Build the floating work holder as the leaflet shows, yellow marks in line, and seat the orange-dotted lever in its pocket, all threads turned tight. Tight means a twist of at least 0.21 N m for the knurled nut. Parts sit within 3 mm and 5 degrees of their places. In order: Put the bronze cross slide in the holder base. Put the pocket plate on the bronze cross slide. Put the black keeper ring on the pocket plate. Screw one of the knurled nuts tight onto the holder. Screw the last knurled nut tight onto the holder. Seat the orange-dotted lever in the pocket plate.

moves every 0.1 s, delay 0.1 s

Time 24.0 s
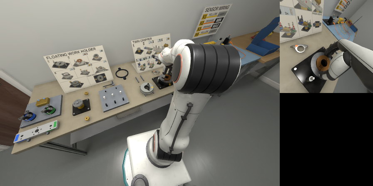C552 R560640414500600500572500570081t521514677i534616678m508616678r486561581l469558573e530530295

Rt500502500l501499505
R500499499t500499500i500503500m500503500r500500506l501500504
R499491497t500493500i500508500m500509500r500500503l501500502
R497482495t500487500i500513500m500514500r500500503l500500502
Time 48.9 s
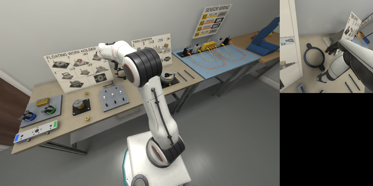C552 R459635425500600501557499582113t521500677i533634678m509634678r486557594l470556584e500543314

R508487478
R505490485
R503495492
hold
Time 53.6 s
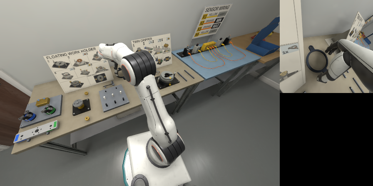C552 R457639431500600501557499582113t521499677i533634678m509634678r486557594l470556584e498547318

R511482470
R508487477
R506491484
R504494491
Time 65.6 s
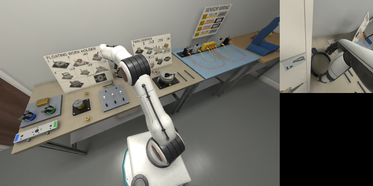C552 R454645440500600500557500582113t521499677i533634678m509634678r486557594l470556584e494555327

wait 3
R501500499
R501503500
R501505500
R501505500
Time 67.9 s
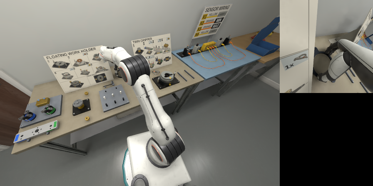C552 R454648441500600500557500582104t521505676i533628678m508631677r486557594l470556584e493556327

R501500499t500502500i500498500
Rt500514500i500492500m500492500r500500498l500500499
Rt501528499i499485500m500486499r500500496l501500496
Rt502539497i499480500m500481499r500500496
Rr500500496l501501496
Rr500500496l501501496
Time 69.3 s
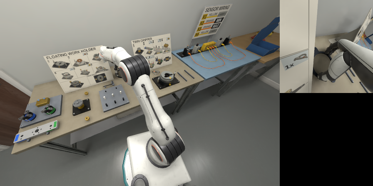C552 R454648441500600500557500582101t521506677i534626678m509631678r486558581l469558573e493556327

R505479497500501500500
R514471491500507500500
R525471484500513500500
R531472480500516500500
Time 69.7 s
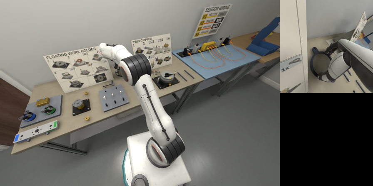C552 R456641439500600500561500579101t521506677i534626678m509631678r486560580l469559572e495553325

R533472479500518500500
R534473479499518500500
R535474478499518500500
R535476480499518499500
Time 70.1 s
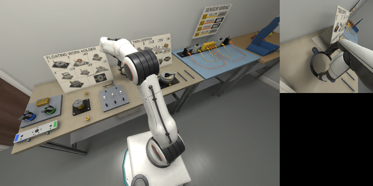C552 R470630430499600501579500561101t521506677i534626678m509630678r486560580l469559572e500546319

R538479482499518499500
R542484486499519499500
R545490490499519499500
R546494493499518499500
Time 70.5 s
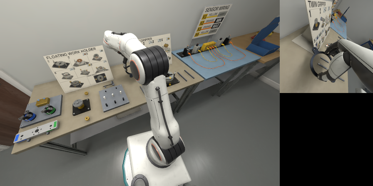C552 R485622422499600501593500538101t521506677i534626678m509630678r486560580l469559572e506542315

R547496494499517499500
R548496494499518499500
R547497494499518499500
R547497494499519499500
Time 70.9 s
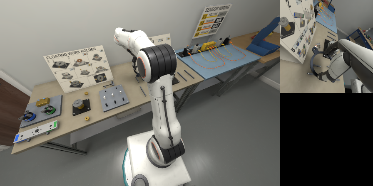C552 R502621420500600501599500515101t521506677i534626678m509630678r486560580l469559572e511541316

R548496494499519499500
R549496494500518499500
R548496494500518499500
R547497494499518499500
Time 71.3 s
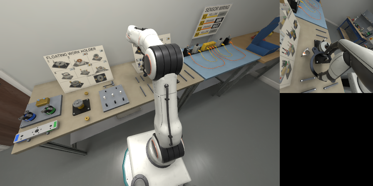C552 R524620417500600500599500484101t521506677i534626678m509630678r486560580l469559572e517541318

R547497494499518499500
R547497494500518499500
R547497494500518499500
R543499495499516499500
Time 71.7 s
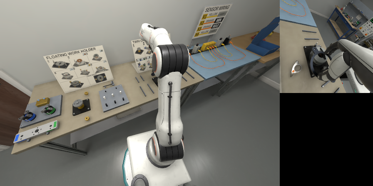C552 R544619415500600500591500458101t521506677i534626678m509630678r486560580l469559572e523543322

R536502495499514499500
R522508496500508499500
R508513498
R500509499500500499500
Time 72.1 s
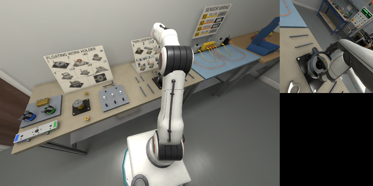C552 R559621413500600500581500441101t521506677i534626678m509630678r486560580l469559572e529545326

hold
hold
hold
hold
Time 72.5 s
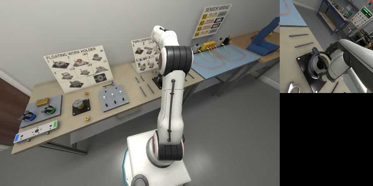C552 R559624413501600499581499441101t521506677i534626678m509630678r486560580l469559572e529546327

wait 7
R499500500
R499502500500501500500
R499503500
R499504500
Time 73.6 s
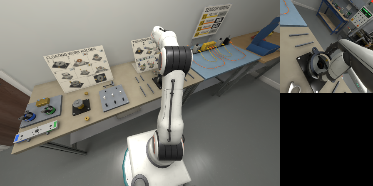C552 R559625413501600499580499440101t521506677i534626678m509630678r486560580l469559572e529546327

R499504499
R500504499
R500503499
R500504499
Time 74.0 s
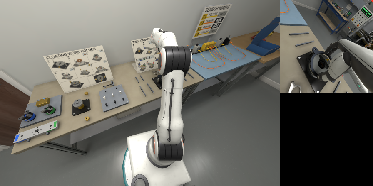C552 R559627414501600499580499440101t521506677i534626678m509630678r486560580l469559572e528547328

R500504499
R500504499
R500503499
R500503499
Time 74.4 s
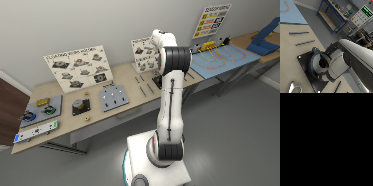C552 R559630414501600499580499440101t521506677i534626678m509631678r486560580l469559572e528547328

R500504499501500501500
R500504499
R500503499
R500498499
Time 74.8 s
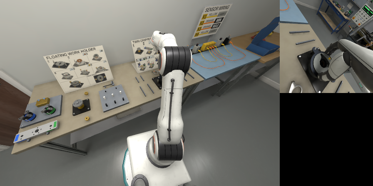C552 R559632414500600500580500440101t521506677i534626678m509631678r486560580l469559572e529547328

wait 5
Rt502538497r499501499
R500500499t502533498i498484500m500484499r500501501l501499501
Rt501515501i499495501m500493500r500499502l501498505
Rt501497500i499506500m500502500r500498508l501497509
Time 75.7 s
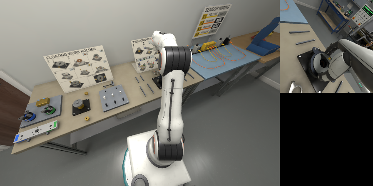C552 R559631414500600500580500440101t521506677i534626678m509631678r486560579l469559572e529547328

Rt501491500i500509500m500504500r500497512l501497510
Rt501489499i500510499m500505499r500498510
Rr500499506
R500499499t500498500i500501500m500501500l500500502
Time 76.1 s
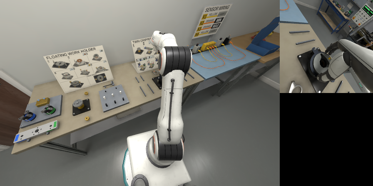C552 R559632414500600500580500440114t522499677i534634678m509634678r486557591l470555583e529547328

hold
hold
hold
R498489497t500502500i500497500m500497500
R493479495t500508500i500491500m500491500
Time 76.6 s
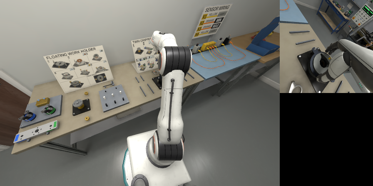C552 R559631413500600500580500440117t522497677i534635678m509635678r486557594l469555585e529547328

R480477486500499500500t500511500i500489500m500488500
R466483478499498500500t500510500i500489500m500488500
R458485473500497499500t499510500i500488500m500488500
R455486471500497500500t499510500i500488500m500488500
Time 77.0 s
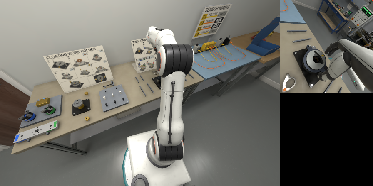C552 R548623407500600500582500442092t522509677i534622678m509622678r486557594l469555585e526543322

R455489470499497500500t500509500i500488500m500488500
R454491470499497501500t500509500i500488500m500488500
R454496470499497501500t500509500i500488500m500488500
R455498470499497501500t500510500i500489500m500495500
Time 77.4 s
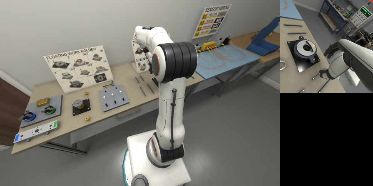C552 R529618395501600501584500446065t521520677i534607678m509606678r486557594l469555585e521536310

R455500470498497501500t500510500i500494500m500495500
R454500470498497501500t500505500i500499500m500499500
R454500470499497501500t500507499i499495499m500493499r500500499l501500498
R453500469499497501500t500502500i500499500m500498500r500500501l501500500
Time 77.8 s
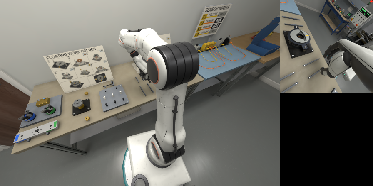C552 R509618382501600500587499450048t521530677i534599678m509600678r486557594l469555585e517533302

R454500469499497501500t500504500i500498500r500500501
R454500470499497501500t501513497i500496499m500495498r500501498l500501498
R455499471499497501500t500502500i500501500m500501500r500501500l500501500
R455500470499497501500r500500501l500500501
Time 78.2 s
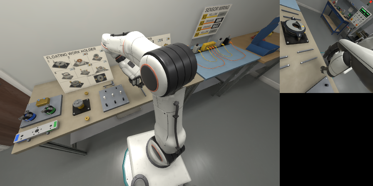C552 R489618370501600501589499454034t522540675i533594677m509595677r486557593l470556583e513532297

R455500470499497501500r500499501l500499501
R455500470499497502500
R455500471499497502500
R455500471499497501500
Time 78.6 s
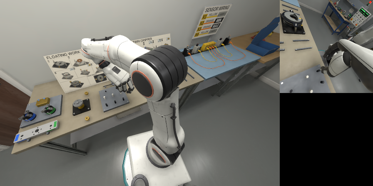C552 R469618357501600501591499459042t521535677i533598678m509598678r486557593l469555584e508533295

R456500471499497501500
R455500470499497502500
R455500471499497502500
R455500471500497501500
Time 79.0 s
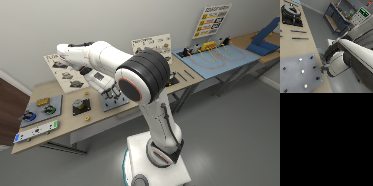C552 R450618345501600500593499463042t521535677i533598678m509598678r486557593l469555584e500535294

R456502471500497501500
R456506471499497502500
R457513473499497502500
R459520474499497502500
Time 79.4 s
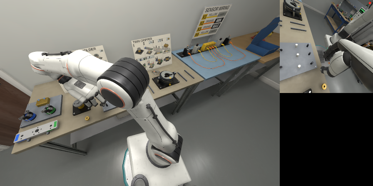C552 R430620332502600500594499467042t521535677i533598678m509599678r486557593l469555584e489540294

R461527474499497502500
R463529476500497502500
R467529479500497502500
R471528481500497502500
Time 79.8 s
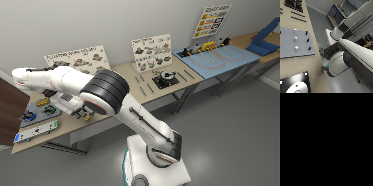C552 R414632322502600500596498471042t521535677i533598678m509599678r486557593l469555584e476548293

R483524489
R494519496
R500510500
hold
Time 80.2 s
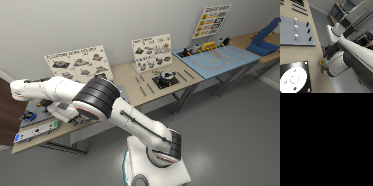C552 R407642318501600501596499473042t521535677i533598678m509599678r486557593l469555584e469554292

hold
hold
hold
hold
R502500501
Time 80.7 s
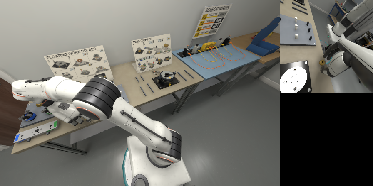C552 R407642318500600500596500473042t521535677i533598678m509599678r486557593l469555584e469553292

hold
hold
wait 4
R502500500
R503502500
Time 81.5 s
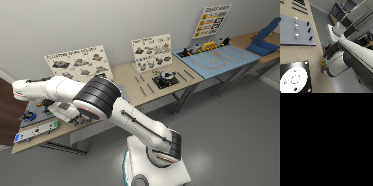C552 R407642318500600500596500473042t521535677i533598678m509599678r486557593l469555584e469553292

R504504500
R504504500
R503504500
R502504500
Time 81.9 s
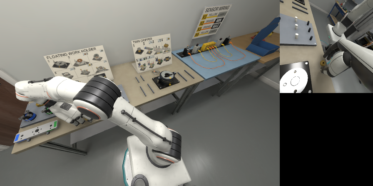C552 R408644318500600500596500473042t521535677i533598678m509599678r486557593l469555584e470553292

R501505500
R501505500
R501505500
R501505500
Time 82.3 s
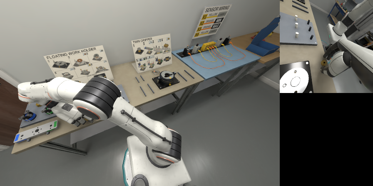C552 R409646318500600500596500473042t521535677i533598678m509599678r486557593l469555584e469553292

R501505500
R501505499
R501505499
R501505500
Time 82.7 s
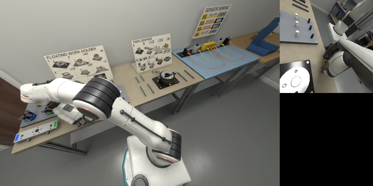C552 R409648318500600500596500473042t521535677i533598678m509599678r486557593l469555584e469554293

R501499500
hold
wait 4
Rt500504500i500498500m500497500
R502499500t500507500i500495500m500495500
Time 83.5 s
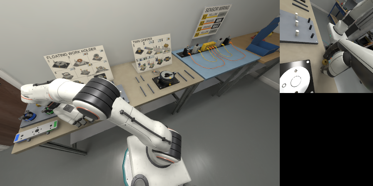C552 R408649318500600500596500473042t521535677i533598678m509599678r486557593l469555584e469554293

Rm500495500
Rt500505500i500495500m500495500
Rt500504500i500495500m500495500
Rt500504500i500495500m500495500
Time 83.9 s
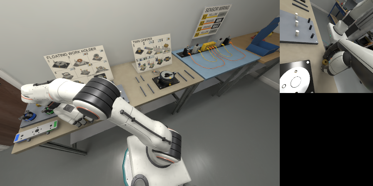C552 R409649318500600500596500473029t521542677i533592678m509592678r486557593l469555584e469554293

Rt500505500i500495500m500495500
Rt500505500i500495500m500495500
Rt500500499i500499500m500495500
Rt500503499i500498499m500499499
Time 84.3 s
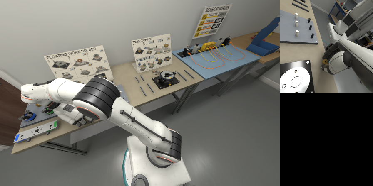C552 R409649318500600500596500473021t521545677i534587679m509587678r486557593l469555584e469554293

Rt501508498i499497499m500498499r500501499l501501499
Rt501513497i499495499m500497498r500500496l501501496
Rt501511498
Rr500500496l501501496
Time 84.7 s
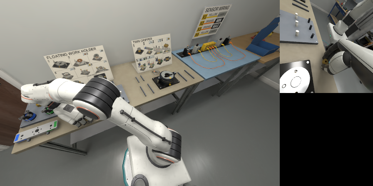C552 R409649318500600500596500473019t521546677i534587678m509586678r486557591l470556582e469554293

Rr500500496l501501496
Rt501510497m500496498r500500496
Ri499494498r500501496l500501497
Rr500501496l500501497
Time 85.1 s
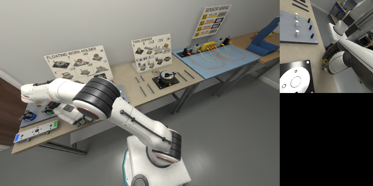C552 R409649318500600500596500473019t521546677i534587678m509586678r486557586l470557577e469554293

Rt501511497r500501496l500501497
R501498500r499501496l500501497
R502489500m500495498
R505478502500501500500r499502498l500501498
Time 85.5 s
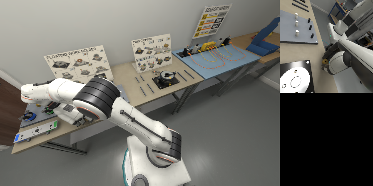C552 R409648318501600500596500473019t521546677i534587678m509586678r486558581l469559574e469554293

R516470510500503500500t501512497
R528468518500505500500i499494498m499495498r500502499
R535467522499506500500t502513496i499493498r500502499
R537467524500507499500
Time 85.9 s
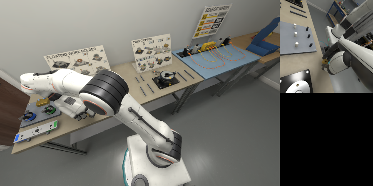C552 R417636324500600500595500468019t521547677i534587678m509586678r486560580l469559572e476548293

R539472526500507499500
R542479527500507499500
R545487529500507498500
R546493530500507498500
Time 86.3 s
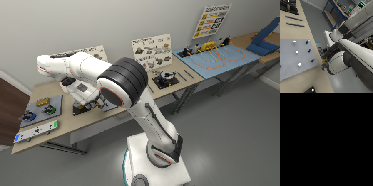C552 R433625335499600500591501459018t521547676i534587678m508586678r486561579l469559572e488540295

R547497531500507499500
R547497531501507499500
R547497530501507498500
R547497530500507498500
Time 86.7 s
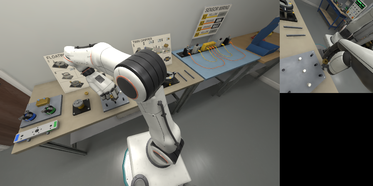C552 R453624348499600500586501449018t521547676i534587678m508586678r486561579l469559572e499536297

R548498531500507498500
R547498531501507499500
R548498531501506499500
R548497530501506499500
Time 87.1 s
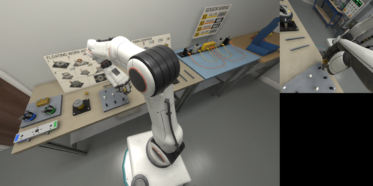C552 R473623361499600500580501441018t521547676i534587678m508586678r486561579l469559572e506535299

R546497529500507499500
R546497530500507498500
R547498531501507498500
R547498531501506499500
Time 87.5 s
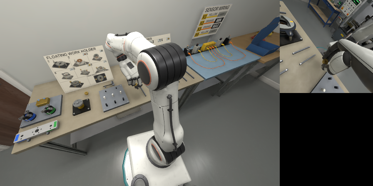C552 R492622374499600499574500433018t521547676i534587678m508586678r486561579l469559572e511535304

R546498529501506499500
R546498529501507499500
R547498530501507499500
R547497530501506499500
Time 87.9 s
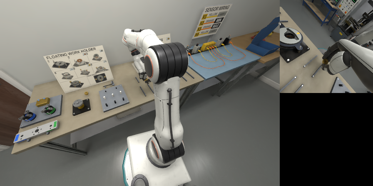C552 R512622387499600499567500425018t521547676i534587678m508586678r486561579l469559572e516537311

R547497530501506499500
R546498529501507499500
R543499527501506499500
R536502523501505499500
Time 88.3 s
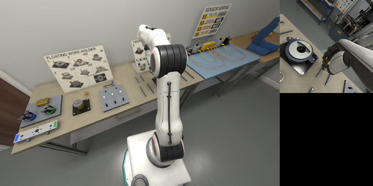C552 R531621400499600499559500419018t521547676i534587678m508586678r486561579l469559572e521543322

R523508514
R509514505501501499500
R500509500
R499503499
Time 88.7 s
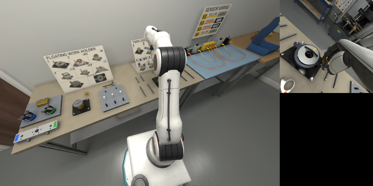C552 R539625405500600499556499417018t521547676i534587678m508586678r486561579l469559572e524547329

Rt501511497i499492497
hold
hold
hold
